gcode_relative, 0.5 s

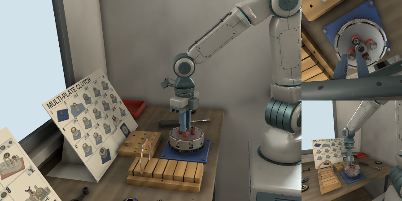R 397 91 929, 0 -1 -100, -40 -92 1, 18. Base. Camera 230 1056 1402, 27 -90 -35, -96 -26 -6

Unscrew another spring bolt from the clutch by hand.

G91 G1 X0.2 Y0.1 Z-0.4 A0.2 B-0.3 C-62.4 S17.8
